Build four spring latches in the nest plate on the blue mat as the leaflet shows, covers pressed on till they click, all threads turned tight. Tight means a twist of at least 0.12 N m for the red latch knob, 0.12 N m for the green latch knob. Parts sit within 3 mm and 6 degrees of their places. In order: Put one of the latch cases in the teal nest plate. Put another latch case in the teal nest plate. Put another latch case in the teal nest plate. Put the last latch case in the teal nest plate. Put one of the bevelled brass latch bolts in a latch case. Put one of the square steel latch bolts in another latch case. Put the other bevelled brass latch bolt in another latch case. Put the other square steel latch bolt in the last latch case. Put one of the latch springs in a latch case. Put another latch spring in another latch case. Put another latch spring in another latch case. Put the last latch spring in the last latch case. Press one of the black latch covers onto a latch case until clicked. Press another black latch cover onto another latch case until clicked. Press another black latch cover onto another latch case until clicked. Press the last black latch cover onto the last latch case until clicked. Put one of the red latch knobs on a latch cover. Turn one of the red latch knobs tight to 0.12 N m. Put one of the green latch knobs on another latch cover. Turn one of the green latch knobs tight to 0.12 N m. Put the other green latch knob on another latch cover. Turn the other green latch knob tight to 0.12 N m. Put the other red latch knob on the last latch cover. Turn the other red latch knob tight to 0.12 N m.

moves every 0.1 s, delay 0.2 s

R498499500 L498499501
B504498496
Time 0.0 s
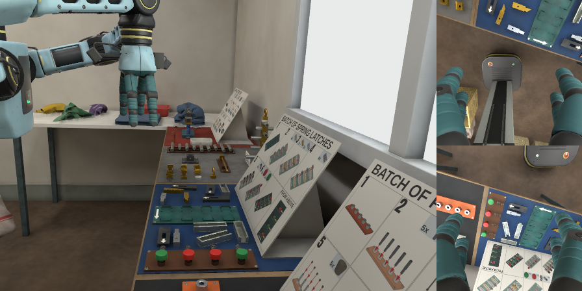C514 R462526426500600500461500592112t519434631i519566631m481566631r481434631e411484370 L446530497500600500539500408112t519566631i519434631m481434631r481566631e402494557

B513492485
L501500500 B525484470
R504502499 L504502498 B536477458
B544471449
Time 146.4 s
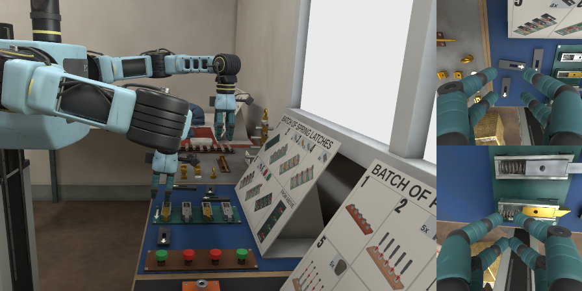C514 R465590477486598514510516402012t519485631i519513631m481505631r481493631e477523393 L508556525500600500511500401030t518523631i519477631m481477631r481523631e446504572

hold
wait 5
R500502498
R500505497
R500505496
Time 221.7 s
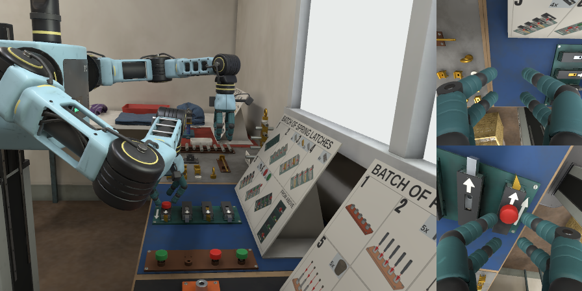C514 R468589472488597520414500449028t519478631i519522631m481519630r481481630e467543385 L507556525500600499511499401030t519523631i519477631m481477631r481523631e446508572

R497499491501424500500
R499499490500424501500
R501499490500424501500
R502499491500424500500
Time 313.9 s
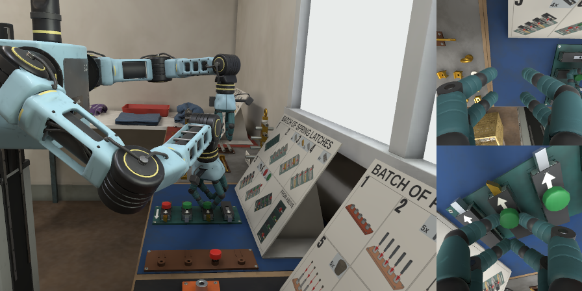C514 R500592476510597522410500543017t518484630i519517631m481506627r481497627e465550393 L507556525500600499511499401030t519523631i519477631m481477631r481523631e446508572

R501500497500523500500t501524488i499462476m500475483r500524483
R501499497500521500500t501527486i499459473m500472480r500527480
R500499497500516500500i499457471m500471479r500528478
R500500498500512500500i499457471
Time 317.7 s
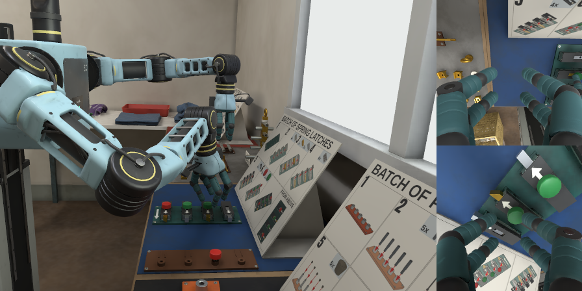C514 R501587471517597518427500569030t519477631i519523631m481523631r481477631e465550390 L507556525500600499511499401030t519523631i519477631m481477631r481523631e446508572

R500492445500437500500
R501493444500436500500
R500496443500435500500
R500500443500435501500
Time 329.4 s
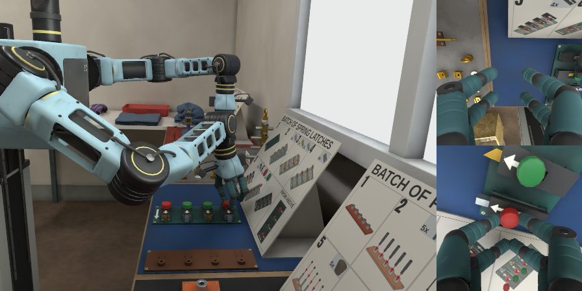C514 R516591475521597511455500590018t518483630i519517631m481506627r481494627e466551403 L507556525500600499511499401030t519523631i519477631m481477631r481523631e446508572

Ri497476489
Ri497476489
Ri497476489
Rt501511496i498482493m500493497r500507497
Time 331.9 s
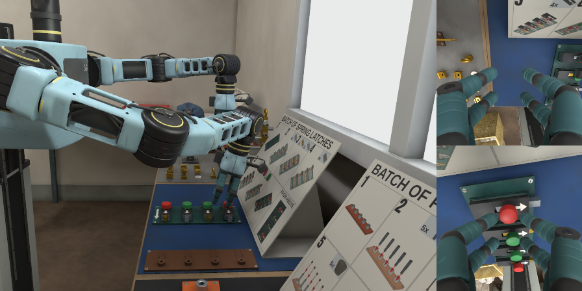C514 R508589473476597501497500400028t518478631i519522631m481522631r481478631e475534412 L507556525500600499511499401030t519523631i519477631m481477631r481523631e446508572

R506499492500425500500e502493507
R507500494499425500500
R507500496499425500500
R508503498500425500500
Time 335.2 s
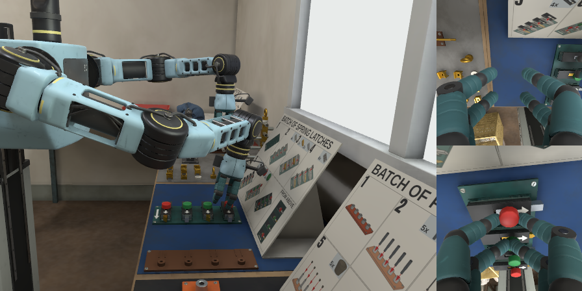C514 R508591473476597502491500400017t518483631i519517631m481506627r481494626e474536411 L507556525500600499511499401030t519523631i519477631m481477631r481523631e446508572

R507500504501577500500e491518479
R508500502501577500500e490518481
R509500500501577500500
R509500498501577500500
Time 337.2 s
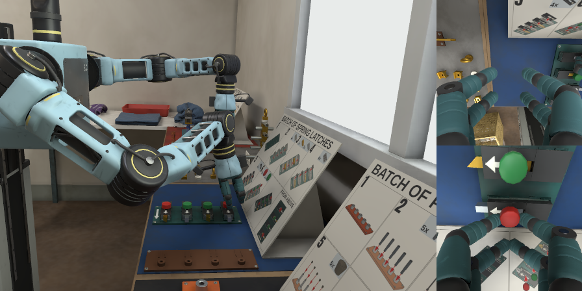C514 R516591474524597504484500599018t518484631i519518631m481506627r481494627e465552406 L507556525500600499511499401030t519523631i519477631m481477631r481523631e446508572

R498496504500463500500t500495500i500504500m500504500r500496500
R496493505500447500500
R494493505500435500500t500498500i500501500m500506502r500493502
R492494505500428500500i500499500m500508503r500491503
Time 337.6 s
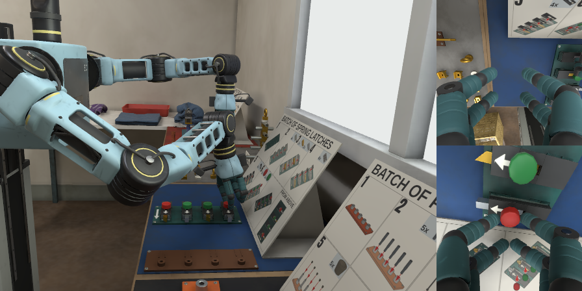C514 R516591474523597509464500593025t518480631i519522631m481509627r481491627e466551404 L507556525500600499511499401030t519523631i519477631m481477631r481523631e446508572

R491496503501425500500m500509503r500491503
R491497502501424500500m500508502r500493502
R490498500501424500500r500495501
R490498499501424500500m500503501
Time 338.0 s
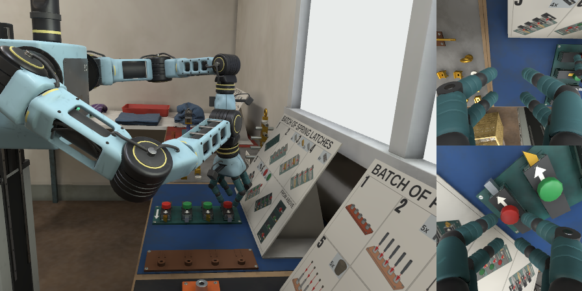C514 R514589477510597521409500542028t518478631i519523631m481516629r481483630e469547400 L507556525500600499511499401030t519523631i519477631m481477631r481523631e446508572

R490499497501424500500m500502501r500498501
R491499494501424500500e508486520
R492499493500424500500e506486523
R494499491500424500500
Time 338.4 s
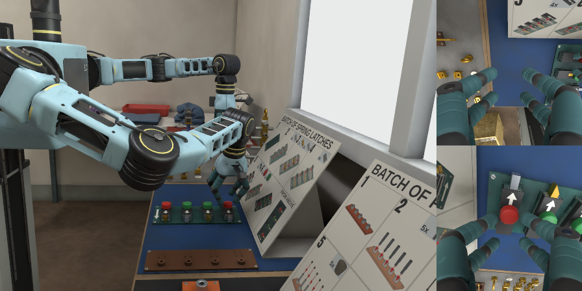C514 R510589477490597522409500459027t518478631i519522631m481521631r481479631e472541402 L507556525500600499511499401030t519523631i519477631m481477631r481523631e446508572

R496499491500423500500
R497498490500423500500
R499498490500424500500
R501499490500424500500
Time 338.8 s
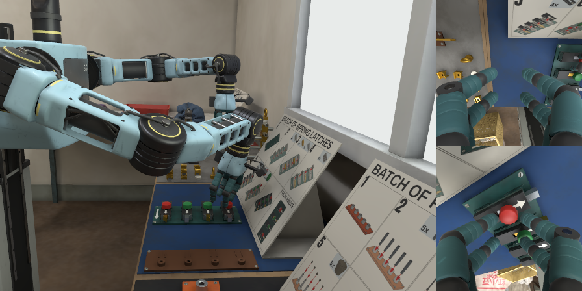C514 R508589474477597509461500408027t518478631i519522631m481522631r481478631e474537409 L507556525500600499511499401030t519523631i519477631m481477631r481523631e446508572

R504499490500424500500
R505499492500424500500
R507499493500424500500
R508500495500424500500
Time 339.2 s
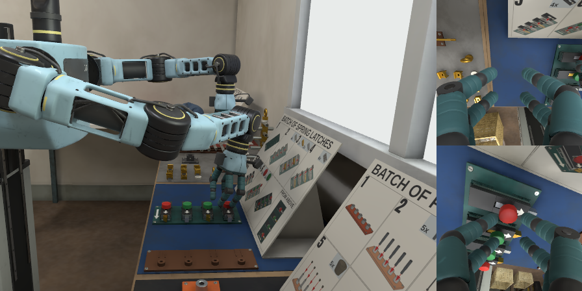C514 R508589471479597489545500411027t518478631i519522631m481522631r481478631e475531415 L507556525500600499511499401030t519523631i519477631m481477631r481523631e446508572

R508501497500424500500
R508504498499424500500e502496489
R508505500499428500500
R506506502499436500500
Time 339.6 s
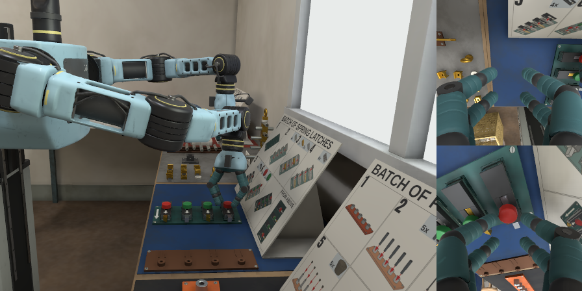C514 R511589469495597477597500476027t518478631i519522631m481522631r481478631e476528415 L507556525500600499511499401030t519523631i519477631m481477631r481523631e446508572

R504504502500451500500
R502502501500470500500
hold
hold
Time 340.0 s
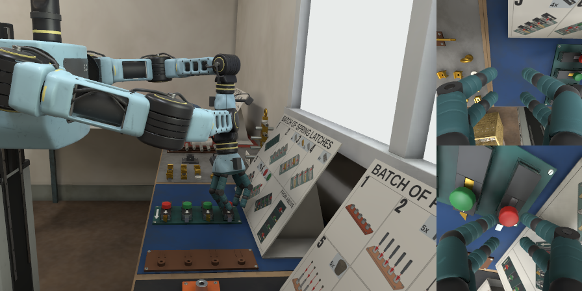C514 R514591469513597479585500552027t518478631i519522631m481522631r481478631e477527410 L507556525500600499511499401030t519523631i519477631m481477631r481523631e446508572

R499500500
hold
Rt501504500i500494500m500495500r500505500
Rt501505500
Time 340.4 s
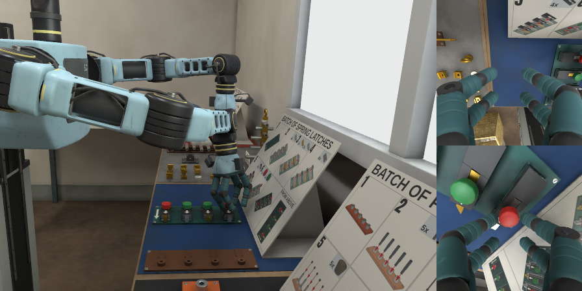C514 R515591470517597482574500567027t518478631i519522631m481522631r481478631e477526409 L507556525500600499511499401030t519523631i519477631m481477631r481523631e446508572

R499499499500501500500i500494500m500495500r500505500
Rt500499500i500499500m500495500r500505500
R499499499500504500500t500505498i500491496m500493497r500507497
R498500498500513500500t500511496i500482493m500485494r500515494
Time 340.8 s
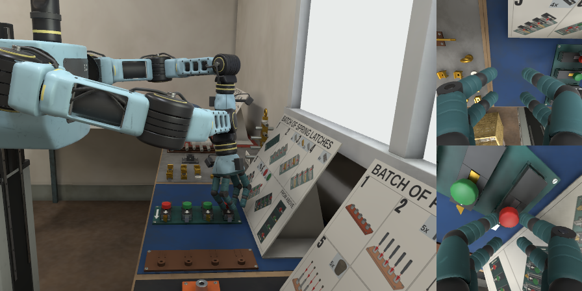C514 R515591470517597482575500566021t519481631i519519632m481518631r481483631e477526409 L507556525500600499511499401030t519523631i519477631m481477631r481523631e446508572

R496500497500526500500t500516494i500476489m500480490r500520490
R494500496501544500500m500484492r500516492
R491499496501560500500t500516494i500476489
R490499498500570500500
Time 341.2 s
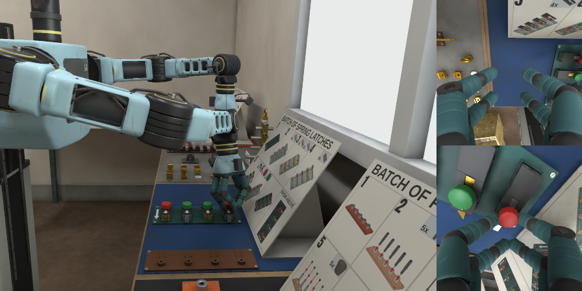C514 R514591469513597479585500552018t519482630i519517631m481506627r481494627e477527411 L507556525500600499511499401030t519523631i519477631m481477631r481523631e446508572

R489499499500574500500
R490499501500576500500e495512511
R491499503500576500500
R491500505500577500500
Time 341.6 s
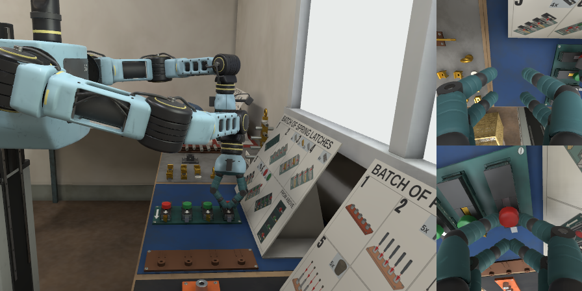C514 R511591469495597477597500478018t519483630i519517631m481506627r481495627e476529415 L507556525500600499511499401030t519523631i519477631m481477631r481523631e446508572

R493500506500577500500
R495500507500577500500
R497500507500576500500
R499500507500576500500
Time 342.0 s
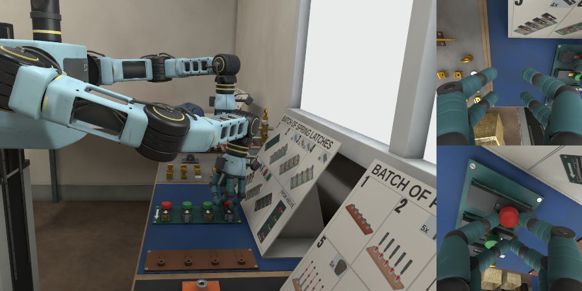C514 R508591471479597489546500411018t519483630i519517631m481506627r481495627e475533415 L507556525500600499511499401030t519523631i519477631m481477631r481523631e446508572

R501500508500577500500
R503500507500577501500e493519478
R505499506501577501500
R507499504501577500500
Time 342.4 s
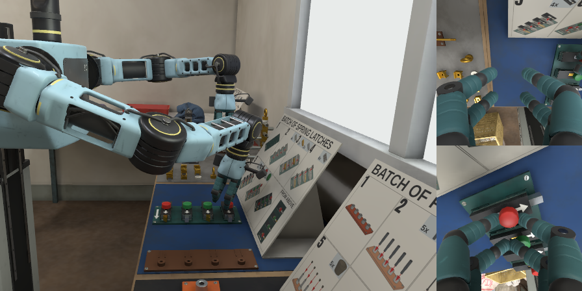C514 R508591475478597509462500407018t519483630i519517631m481506627r481495627e474537409 L507556525500600499511499401030t519523631i519477631m481477631r481523631e446508572

R508499502501577500500
R509500501500577500500
R509500499501577500500e490516491
R509500497501577500500e490516496
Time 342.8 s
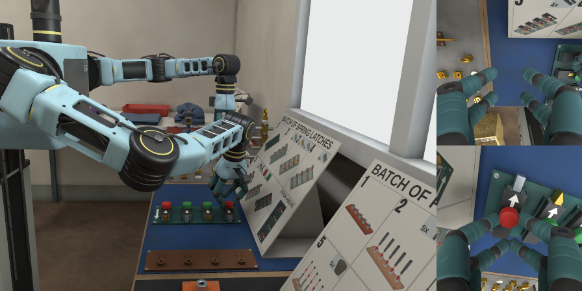C514 R511591477493597523405500469018t518483630i519517631m481506627r481495627e471543402 L507556525500600499511499401030t519523631i519477631m481477631r481523631e446508572

R508500494501577500500e490515501
R507500493500577500500e491514507
R506501491500576500500
R504500491500568499500
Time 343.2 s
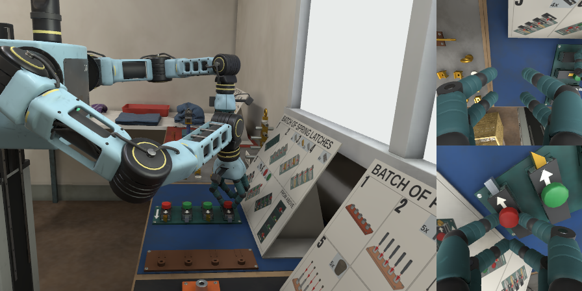C514 R514591477510597522410500543018t518483630i519517631m481506627r481495627e468548400 L507556525500600499511499401030t519523631i519477631m481477631r481523631e446508572

R502500492500556499500
R500500494499537499500
R499500496499520499500
hold
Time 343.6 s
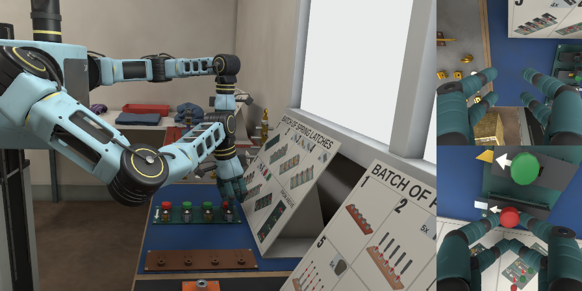C514 R516591474523597509466499594018t518483630i519517631m481506627r481495627e466552404 L507556525500600499511499401030t519523631i519477631m481477631r481523631e446508572

hold
hold
hold
R499499498500497500500t500508497i500486495m500494497r500506497
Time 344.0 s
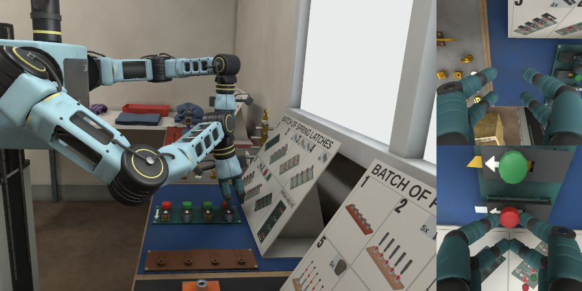C514 R516591474524597504483500599018t518483630i519517631m481506627r481495627e465552406 L507556525500600499511499401030t519523631i519477631m481477631r481523631e446508572

R499499499500494500500t500501500i500499500m500499500r500501500
R499498500500483500500t500498500i500502500m500502500r500498500
R498496502500470500500t500496500i500503500m500504500r500496500
R496494504500452500500t500496500i500503500m500504500r500496500
R495493505500438500500t500498500i500502499
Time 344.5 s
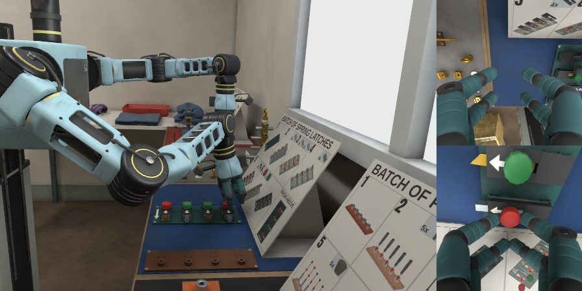C514 R516591474524597506477500597021t518482631i519520632m481507627r481493627e465552405 L507556525500600499511499401030t519523631i519477631m481477631r481523631e446508572

R493493506500429499500
R492495504500426500500m500506501r500493501
R491497503500424500500t500499501m500508503r500491503
R490498501501424500500t500499500m500509503r500491503
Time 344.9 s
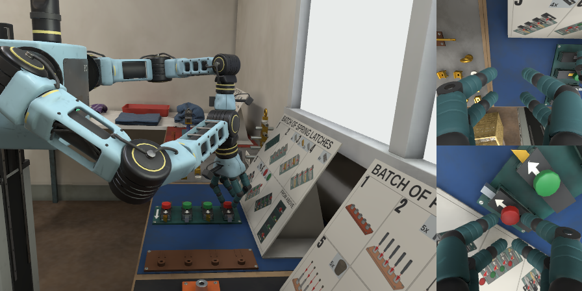C514 R514589476514597519419500558027t518479631i519522631m481511627r481490627e468549401 L507556525500600499511499401030t519523631i519477631m481477631r481523631e446508572

R490498499501424500500r500493502
R490498497501424500500m500505501r500495501
R491499495501424500500m500503501r500497501e508486519
R492499494500424500500e507485523
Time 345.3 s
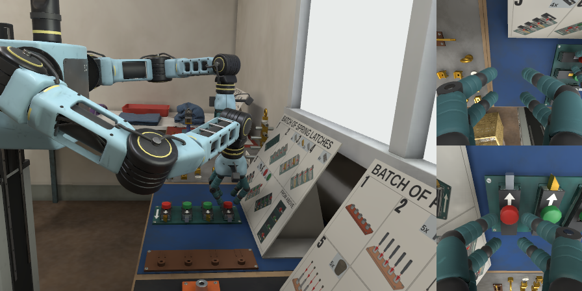C514 R511589477494597523403500476028t518478631i519523631m481519630r481480630e471543400 L507556525500600499511499401030t519523631i519477631m481477631r481523631e446508572

R493499493500424500500e506485525
R494499491500424500500
R496499490500424500500
R499499489500423500500
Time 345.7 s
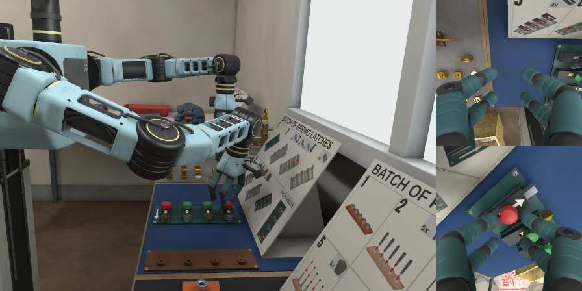C514 R508589475479597511454500411028t518478631i519523631m481522631r481478631e473539407 L507556525500600499511499401030t519523631i519477631m481477631r481523631e446508572

R501499490500423500500
R503499491500424500500
R504498491500424500500
R506499492500424500500
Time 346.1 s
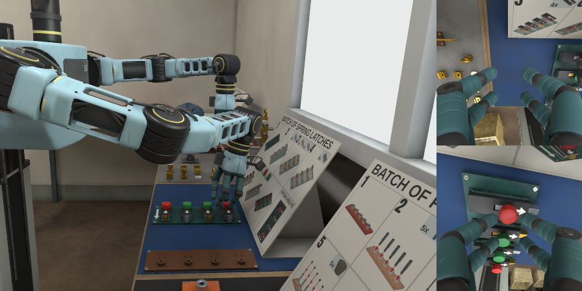C514 R508589471478597491538500408028t518478631i519523631m481522631r481478631e475533413 L507556525500600499511499401030t519523631i519477631m481477631r481523631e446508572

R507499494500424500500
R508501496499424500500
R509503498499424500500
R509505500499425500500e502496488
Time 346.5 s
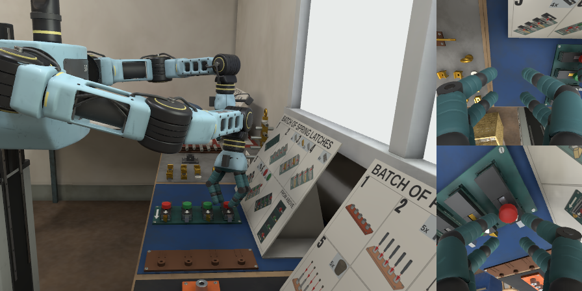C514 R511589469493597477595500469028t518478631i519523631m481522631r481478631e476529415 L507556525500600499511499401030t519523631i519477631m481477631r481523631e446508572

R507505501500433500500
R505505502500444500500
R502503502500463500500
hold
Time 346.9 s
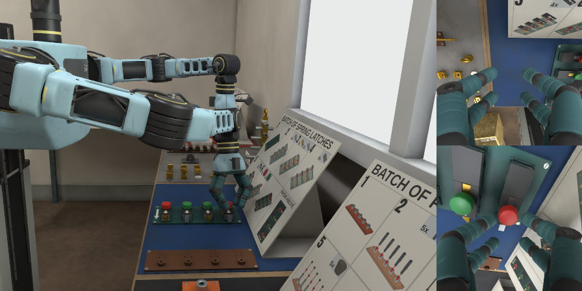C514 R514591469510597478592500540028t518478631i519523631m481522631r481478631e477527412 L507556525500600499511499401030t519523631i519477631m481477631r481523631e446508572

hold
hold
hold
hold
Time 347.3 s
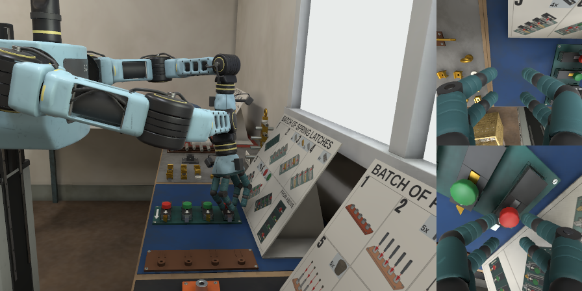C514 R515591470517597482574500567028t518478631i519523631m481522631r481478631e477526409 L507556525500600499511499401030t519523631i519477631m481477631r481523631e446508572

Rt500504500i500496500m500495500r500505500
hold
R499500499500501500500i500496500
R499500498500504500500t500504500i500496500m500495500r500505500
R498500498500514500500t500500501i500499500m500499500r500501500
R496499497500528500500t500505498i500491497m500491497r500509497
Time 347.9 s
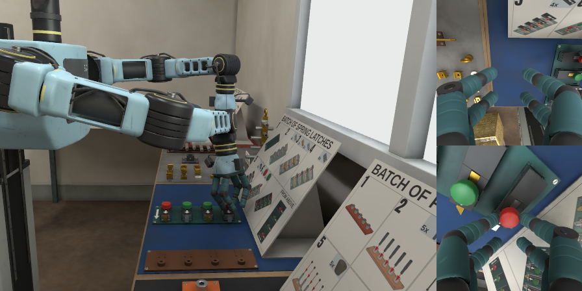C514 R515592470516597482575500567022t518481631i519520631m481517631r481482631e477526409 L507556525500600499511499401030t519523631i519477631m481477631r481523631e446508572

R494500496500546500500t500510496i500482493m500484493r500516493
R492499496500561500500t500514493i500477490m500480490r500520490
R491499498500570500500t500513495m500485493r500515493
R490499499500574500500t500515495i500478491m500489495r500512495
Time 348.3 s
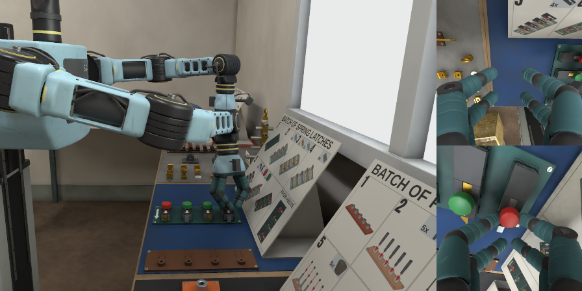C514 R514592469509597477593500537019t518483630i519518631m481507628r481493628e477527411 L507556525500600499511499401030t519523631i519477631m481477631r481523631e446508572

R490499501500576500500r500511495e495512511
R490499503500576499500
R491500505500576500500
R493500506500576500500
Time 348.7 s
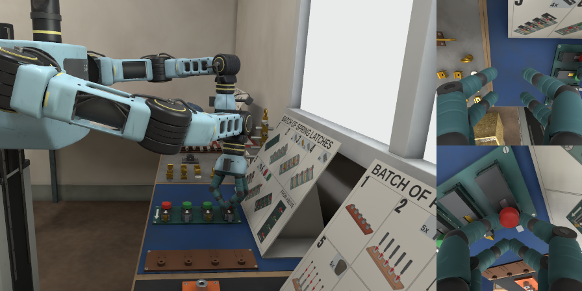C514 R510591469489597478590500456018t518483630i519518631m481506627r481495627e476530416 L507556525500600499511499401030t519523631i519477631m481477631r481523631e446508572

R495500507500577500500
R497500507500577500500
R499500507500577500500
R501500507500577500500
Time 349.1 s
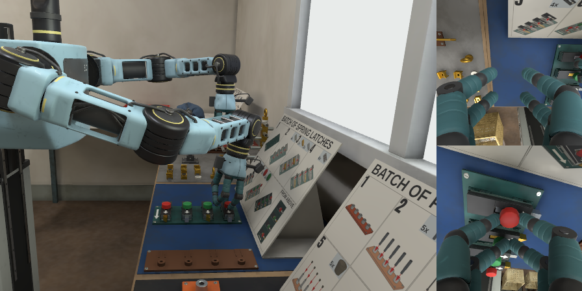C514 R508592472477597494525500403018t518483631i519518631m481506627r481495627e475534414 L507556525500600499511499401030t519523631i519477631m481477631r481523631e446508572

R503500507500577501500e493518478
R505499506501577501500e492519479
R506500504501576500500e491519480
R508500502501576500500e491517482
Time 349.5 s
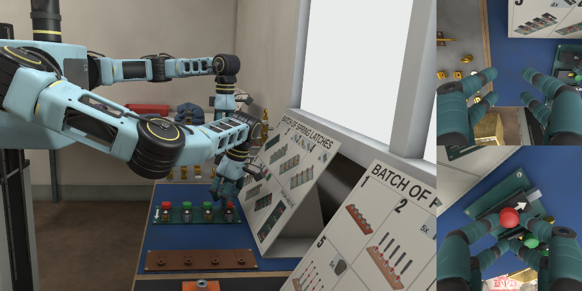C514 R508592475479597511452500412018t518483631i519517631m481506627r481495627e473539407 L507556525500600499511499401030t519523631i519477631m481477631r481523631e446508572

R508500501500577500500e490516486
R509500499500577500500e490515490
R509500497501577500500e491515495
R508500495501577500500e491514501
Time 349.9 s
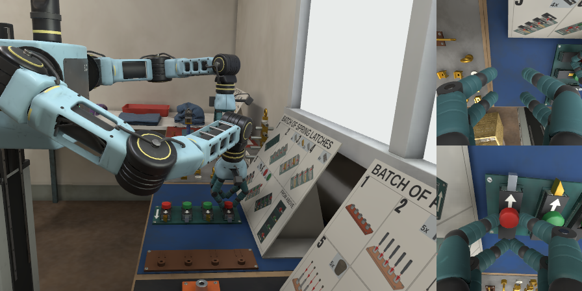C514 R512592477498597524400500490018t518483631i519517631m481506627r481495627e470544401 L507556525500600499511499401030t519523631i519477631m481477631r481523631e446508572

R507500493501577499500e492513507
R506500492500575499500e492512512
R504500491500566499500
R502500492500554499500
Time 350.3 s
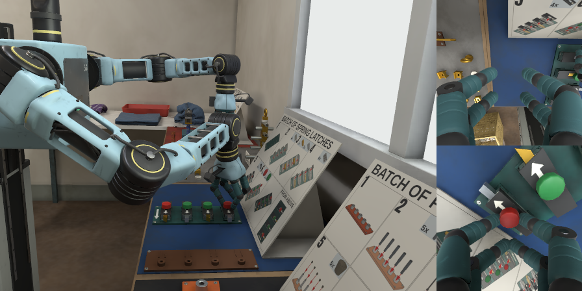C514 R515592476517597518428500570018t518484631i519518631m481506627r481495627e467549401 L507556525500600499511499401030t519523631i519477631m481477631r481523631e446508572

R500500494500535499500
R500500496500519500500t501514494i499477490
hold
hold
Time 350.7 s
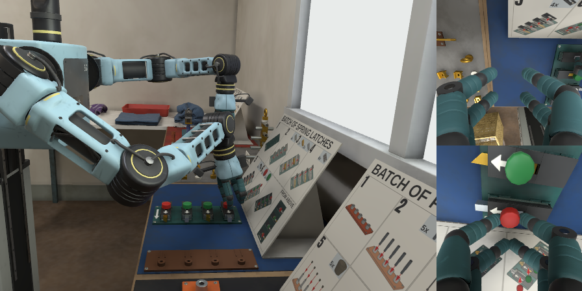C514 R516592474524597507474500597018t518484631i519518631m481506627r481495627e465552405 L507556525500600499511499401030t519523631i519477631m481477631r481523631e446508572

hold
hold
R498499499500498500500t500507497i499488495m500494497r500506497
R498499500500494500500t499500500i500499500m500501500r500501500
R498498501500483499500t500498500i500502500m500502500r500498500
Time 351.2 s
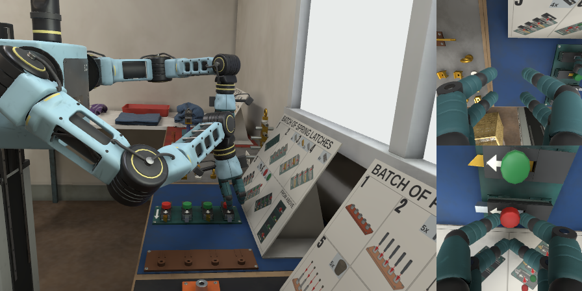C514 R516592474524597505481500598018t519484630i519518631m481506627r481495627e465552406 L507556525500600499511499401030t519523631i519477631m481477631r481523631e446508572

R498496502500470499500t500496500i500504500m500504500r500496500
R497494504500453500500t500496500i500504500m500504500r500495500
R495492505500439500500
R493493506500430500500t500499500m500505501r500494501
